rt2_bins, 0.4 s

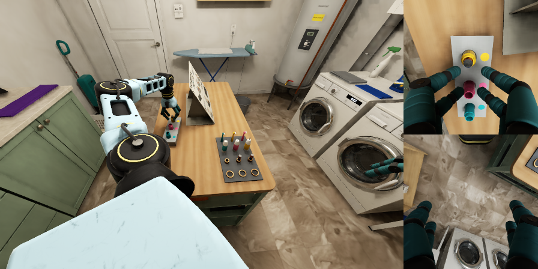R 566 -70 286, 0 0 -100, 0 100 0, 112, tips 19 -66 131, 19 66 131, -19 66 131, -19 -66 131. L 274 718 91, -1 0 -100, 82 -57 -1, 29, tips 19 23 131, 19 -22 131, -19 -18 130, -19 18 130. Base. Head 59 45. Camera 96 73 595, 36 60 -72, 86 -52 0

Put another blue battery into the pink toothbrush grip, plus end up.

0 128 128 128 128 128 128 0 128 128 128 128 128 128 128 128 128 128 128 128 116 60 134 128 127 96 187 128 128 128 128 128 128 128 127 129 128 130 129 128 128 128 128 128
